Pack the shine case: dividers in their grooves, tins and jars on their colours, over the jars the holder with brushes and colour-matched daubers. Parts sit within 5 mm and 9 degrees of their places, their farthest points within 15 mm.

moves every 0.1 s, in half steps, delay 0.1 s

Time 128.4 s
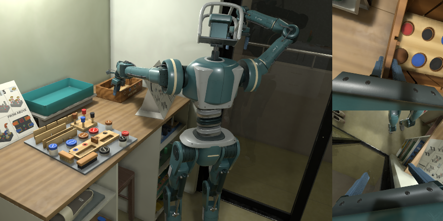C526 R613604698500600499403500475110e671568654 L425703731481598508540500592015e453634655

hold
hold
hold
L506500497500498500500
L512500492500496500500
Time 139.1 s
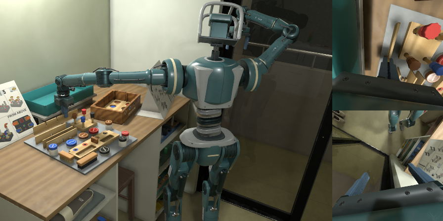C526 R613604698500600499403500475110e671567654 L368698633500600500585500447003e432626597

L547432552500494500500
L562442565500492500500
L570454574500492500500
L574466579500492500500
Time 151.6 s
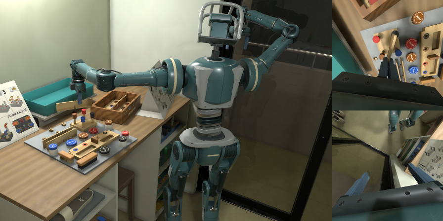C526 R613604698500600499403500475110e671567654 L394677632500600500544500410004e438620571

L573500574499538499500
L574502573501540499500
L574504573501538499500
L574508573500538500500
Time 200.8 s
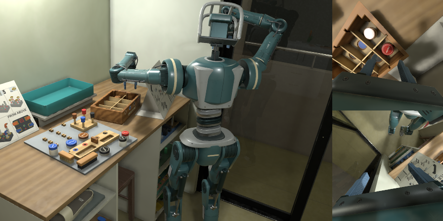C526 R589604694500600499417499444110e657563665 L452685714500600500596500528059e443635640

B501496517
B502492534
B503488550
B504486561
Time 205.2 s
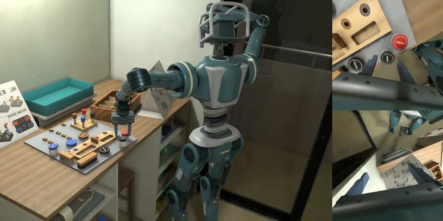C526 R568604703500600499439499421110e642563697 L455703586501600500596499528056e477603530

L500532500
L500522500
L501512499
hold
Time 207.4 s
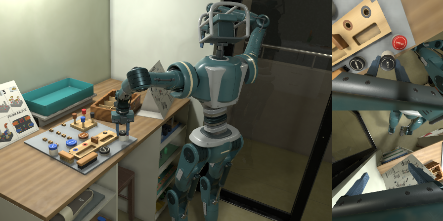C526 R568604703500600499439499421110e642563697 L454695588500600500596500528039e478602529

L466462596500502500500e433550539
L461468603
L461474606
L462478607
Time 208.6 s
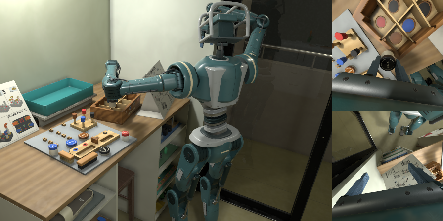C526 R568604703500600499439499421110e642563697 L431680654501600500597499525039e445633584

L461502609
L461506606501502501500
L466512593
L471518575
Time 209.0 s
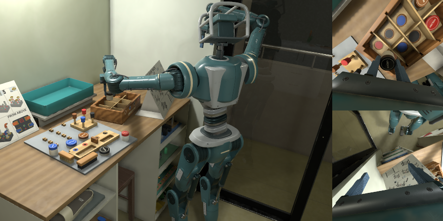C526 R568604703500600499439499421110e642563697 L423681677502600500597498524039e447634609

L479522549
L488522525
L493514507
L497506500
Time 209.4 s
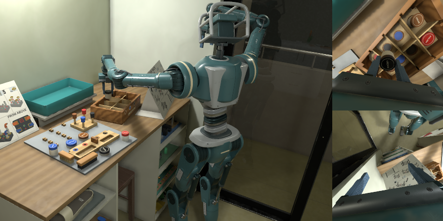C526 R568604703500600499439499421110e642563697 L420685686501600500597499524039e450635618

hold
hold
L500510500
L501524501
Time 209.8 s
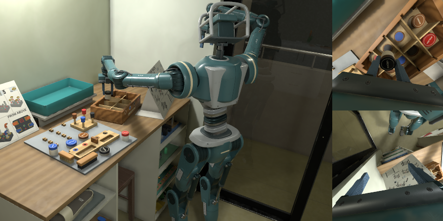C526 R568604703500600499439499421110e642563697 L420685686501600500597499524039e450635617

L503546500
L500560500
L500564500
L500558500
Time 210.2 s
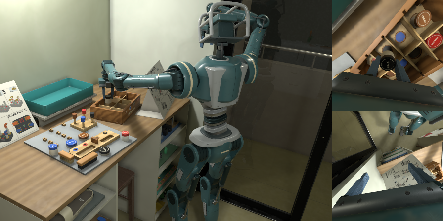C526 R568604703500600499439499421110e642563697 L420696686501600500597499524039e451640618

L500544500
L500530500
L500522500
L500520500
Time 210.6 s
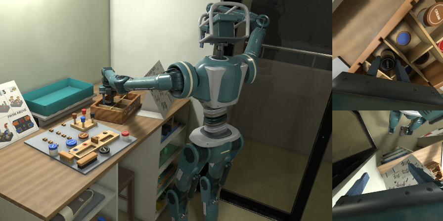C526 R568604703500600499439499421110e642563697 L420705686501600500597499524039e452643619

L500518500
L500514500
L500508500500502500500
hold
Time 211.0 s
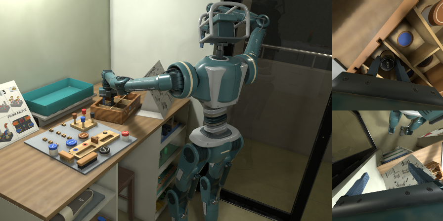C526 R568604703500600499439499421110e642563697 L420708686501600500597499524039e453644620

hold
L500504500500500500510
L500504500500500500508
hold
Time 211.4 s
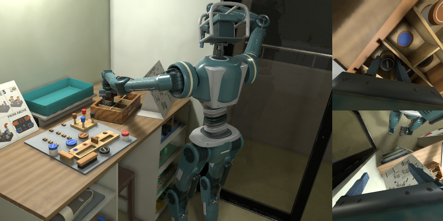C526 R568604703500600499439499421110e642563697 L420708686501600500597499524048e453644620

L500498500
L500496500
L500484500
L500470500
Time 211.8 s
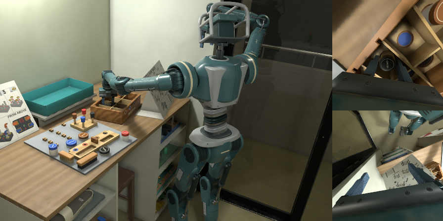C526 R568604703500600499439499421110e642563697 L420708686501600500597499524047e453643619

L500444500
L499424496
L495424480
L491438457500498500500
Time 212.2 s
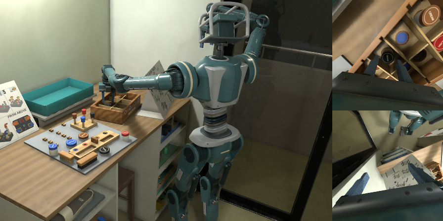C526 R568604703500600499439499421110e642563697 L420695686501600501597499523047e450638616

L485454427
L480466404500498500522
L478478393
L480484391
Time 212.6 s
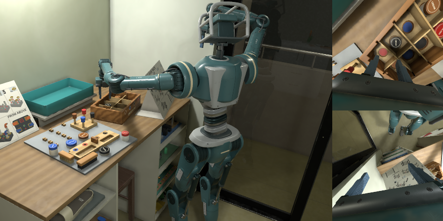C526 R568604703500600499439499421110e642563697 L416686669500600501597500525054e445635597

L478488393499500499500
L478494393499498499500
L478496393
L478500390
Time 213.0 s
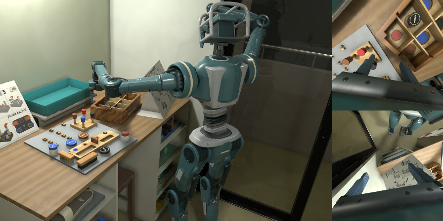C526 R568604703500600499439499421110e642563697 L412684646500600501597500526069e446631576

L478504390
L477508391499498499500
L478512393
L479520394
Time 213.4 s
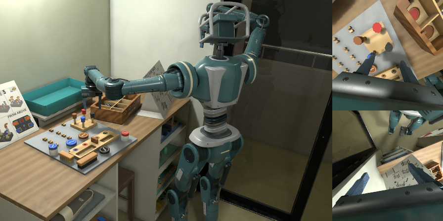C526 R568604703500600499439499421110e642563697 L407685623501600500596499527069e451625559

L481528396
L481536401
L484544423500498500500
L488548446
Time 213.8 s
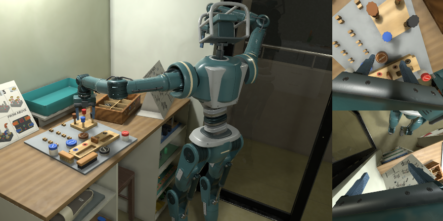C526 R568604703500600499439499421110e642563697 L403691601500600500596499527069e455620550

L494542470
L498530486
L500516497
hold
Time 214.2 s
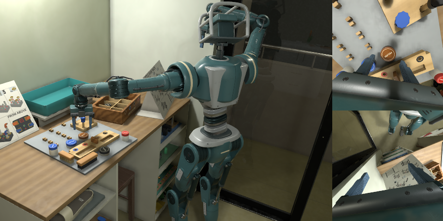C526 R568604703500600499439499421110e642563697 L401699595500600500596500527069e456620550

hold
hold
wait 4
L501512504
L504528504
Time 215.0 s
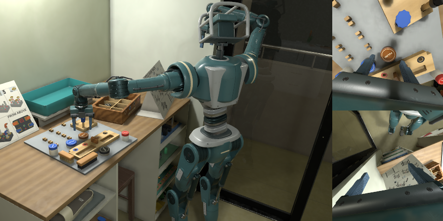C526 R568604703500600499439499421110e642563697 L401700596500600500596500527069e455620550

L503544503
L500550500
L500542500
L501530499
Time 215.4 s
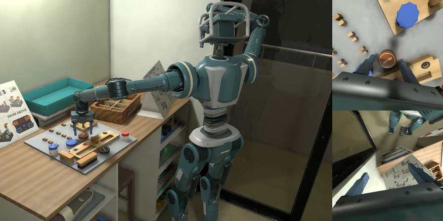C526 R568604703500600499439499421110e642563697 L402710596500600500596499527069e454623552

L500514500
L500504500
hold
L500500500500500500460
L500500500500500500460
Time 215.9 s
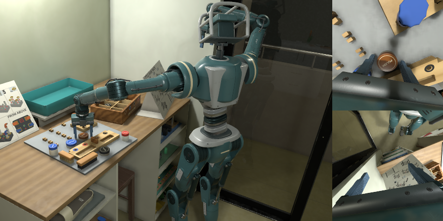C526 R568604703500600499439499421110e642563697 L402711596500600500596500527068e454624553

L500500500500500500460
L500500500500500500460
L500500500500500500490
L500500500500500500490
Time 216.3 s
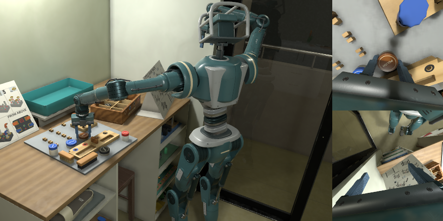C526 R568604703500600499439499421110e642563697 L402711596500600500596500527052e454624553

L500500500500500500490
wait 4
L500488500
L500472503
L505448512
L512430525
L523428546
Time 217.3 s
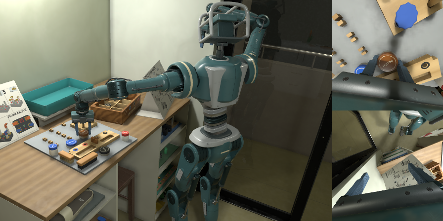C526 R568604703500600499439499421110e642563697 L403704598500600500596500528052e455621551

L534436567
L543450580499502499500
L546460586
L547468590500502500500
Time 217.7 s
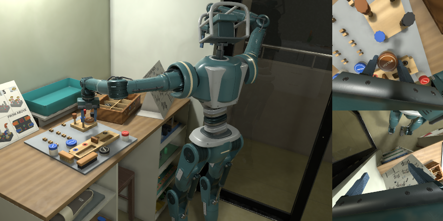C526 R568604703500600499439499421110e642563697 L410691612501600500596499527052e453623554

L548474591
L549480593
L549484593500502500500e477522558
L548490594
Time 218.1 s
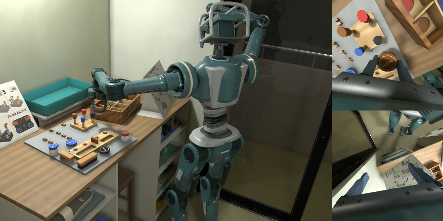C526 R568604703500600499439499421110e642563697 L421686632500600500597500526052e449628564

L548494594
L549502593501502499500
L548506589
L540516574
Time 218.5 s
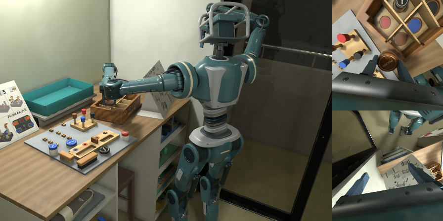C526 R568604703500600499439499421110e642563697 L431685652501600500597499524052e445634580

L531524558
L518524535
L509522516
L504514504
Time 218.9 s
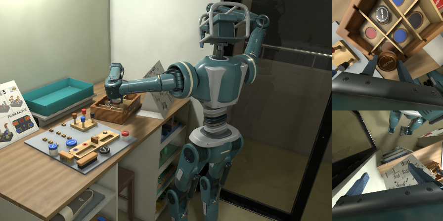C526 R568604703500600499439499421110e642563697 L437689662501600500597499524052e445637588

hold
hold
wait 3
L499498499
hold
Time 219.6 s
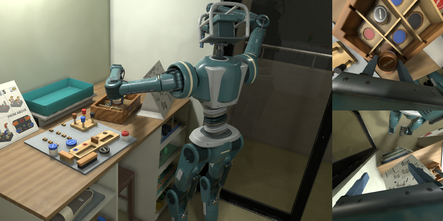C526 R568604703500600499439499421110e642563697 L437691663501600500597499524052e445637588

hold
L500500500
hold
L500502500
L500510500
L497524500
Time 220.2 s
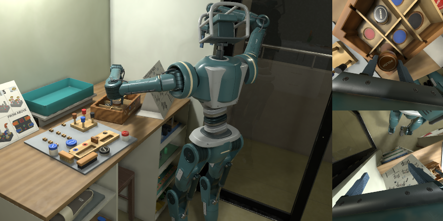C526 R568604703500600499439499421110e642563697 L437691663501600500597499524052e446637588

L497544500
L500558500
L501560499
L500554500
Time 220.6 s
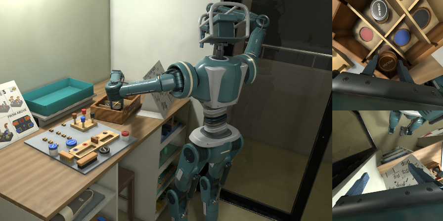C526 R568604703500600499439499421110e642563697 L436702662501600500597499524052e446641588

L500540500
L501528501
L500520500
L500520500
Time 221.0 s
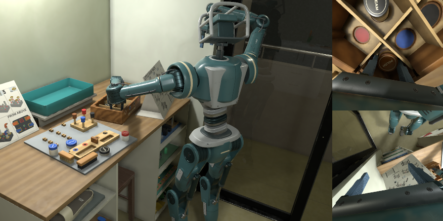C526 R568604703500600499439499421110e642563697 L437710663501600500597499524052e447644589

L500516500
L500512500
L500508500
hold
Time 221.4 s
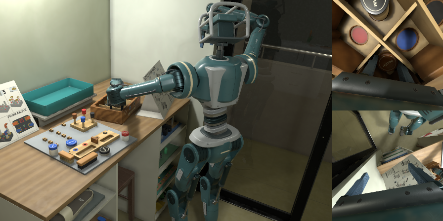C526 R568604703500600499439499421110e642563697 L436712663500600500597500524052e447644589

L500504500500502500500
hold
hold
L500504500500500500510
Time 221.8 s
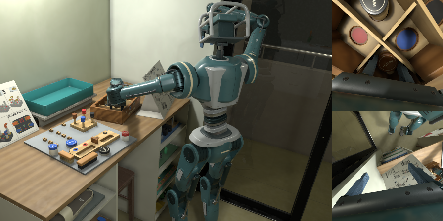C526 R568604703500600499439499421110e642563697 L436712663500600500597500524052e447644589

L500504500500500500506
L500502500
hold
L500498500
L500486500
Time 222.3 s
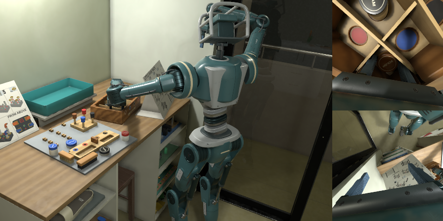C526 R568604703500600499439499421110e642563697 L437713663500600500597500524058e447645589

L500470500
L500444500
L499422499
L497412497
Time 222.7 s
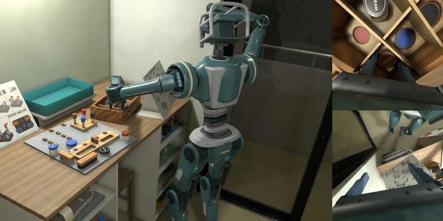C526 R568604703500600499439499421110e642563697 L437704663500600500597500524058e446641588

L499416490500498500500
L500436462500496500500
L500458432499496499511
L499476406499494499500
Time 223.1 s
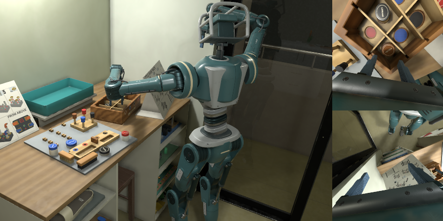C526 R568604703500600499439499421110e642563697 L436688657500600501597500525058e446635580

L499486395500494500500
L501494391500494500500
L501498391499494499500
L498500391499494499500
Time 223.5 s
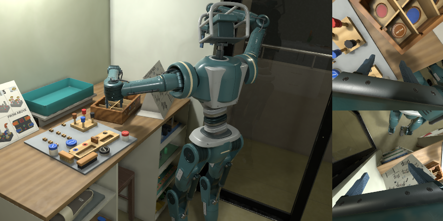C526 R568604703500600499439499421110e642563697 L436685635500600501596500529069e451625558

L498502391499494499500
L499504392500492500500e555444420
L501508391500492500500
L499510392500494500500
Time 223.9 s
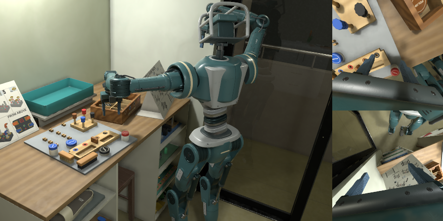C526 R568604703500600499439499421110e642563697 L436686612500600501594500535069e463613541

L499512392499494499500
L498514394499494499500
L499518392499494499500e558466460
L499522395500494500500e555474466
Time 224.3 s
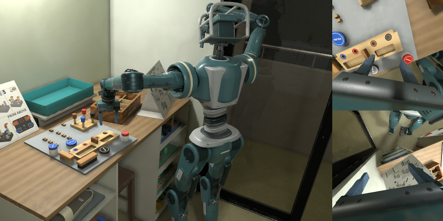C526 R568604703500600499439499421110e642563697 L436689589500600500592500539069e476603531

L499526401500494500500e548480473
L500528414499494501500
L499530433
L499528457499498499500
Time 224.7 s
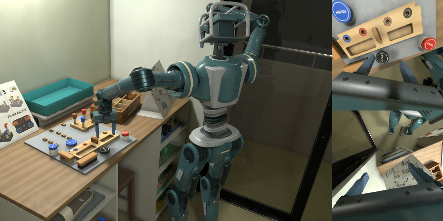C526 R568604703500600499439499421110e642563697 L436695569500600500590500543069e484600526

L500522479499498499500
L500512494
L500504500
hold
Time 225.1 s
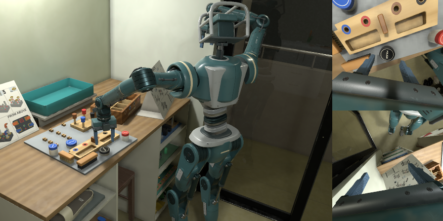C526 R568604703500600499439499421110e642563697 L436699564501600500590500544069e483600526

hold
L497514500
L497530500
L499546499
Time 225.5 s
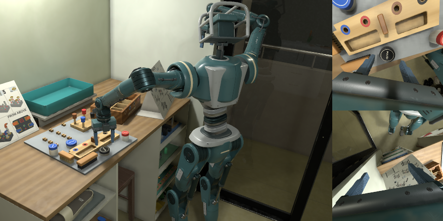C526 R568604703500600499439499421110e642563697 L435702565501600500590500543069e482601527

L499552499
L500544500
L501530499
L501514499
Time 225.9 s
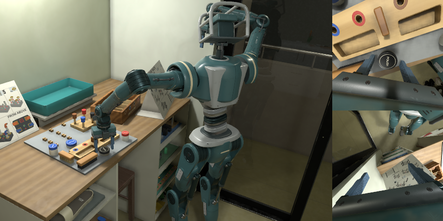C526 R568604703500600499439499421110e642563697 L435711564500600500590500543069e477604530

L500504500
Le504506496
L500500500501500501460
L500500500500500500460
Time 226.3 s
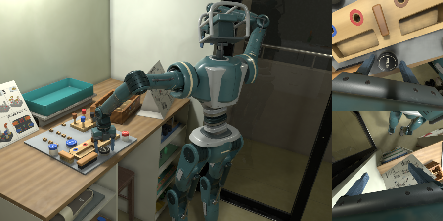C526 R568604703500600499439499421110e642563697 L435711564500600500590500543066e477605529

L500500500500500500460
L500500500500500500460
L500500500500500500490
L500500500500500500490
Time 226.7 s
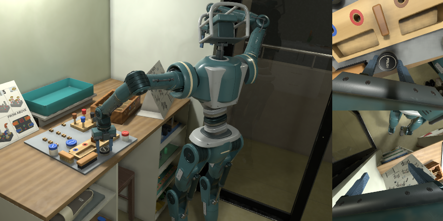C526 R568604703500600499439499421110e642563697 L435711564500600500590500543052e477605529

L500500500500500500490
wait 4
L500486500
L500470503
L502450523
L504436545500502500500
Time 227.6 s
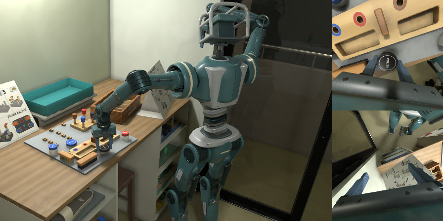C526 R568604703500600499439499421110e642563697 L435705566500600500590500543052e479603528

L507438573500504500500
L507448591500504500500
L508460604500504500500e462522521
L509468608501504499500e452534527
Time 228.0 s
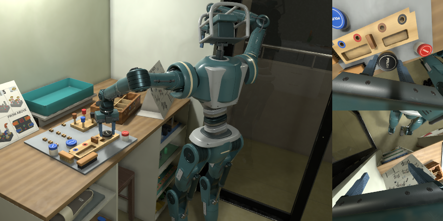C526 R568604703500600499439499421110e642563697 L437694584500600500591500541052e476604531

L510474610501506499500e444542537
L508478609500506500500
L509482611500504500500
L509484611500504500500
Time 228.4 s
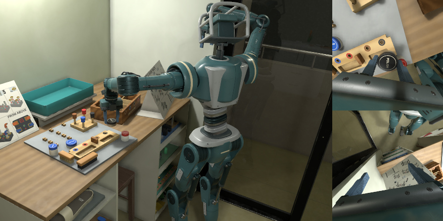C526 R568604703500600499439499421110e642563697 L439689608501600500593500537052e463613540

L509486611501506501500
L509488611501506501500
L509490611
L507490612500504500500
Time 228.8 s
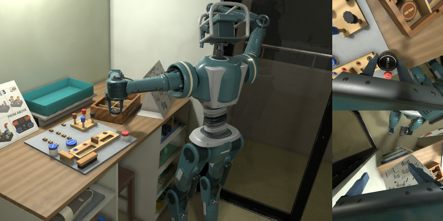C526 R568604703500600499439499421110e642563697 L441686631500600500594500534052e451625557

L507492612500506500500
L510494612501506501500
L510496612501506501500e482528608
L510498612
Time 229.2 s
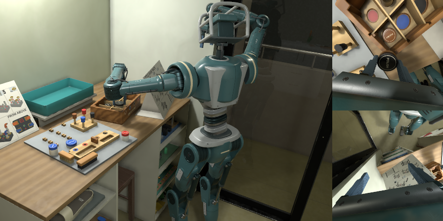C526 R568604703500600499439499421110e642563697 L443685655500600499595500530052e445634581

L509500611500504500500
L510504612501506501500
L509508611501506501500
L509512608501506501500
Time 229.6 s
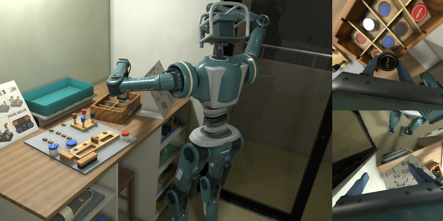C526 R568604703500600499439499421110e642563697 L445685679500600499596500527052e447637605

L507516594
L505518577503504500500
L503522548
L500520524
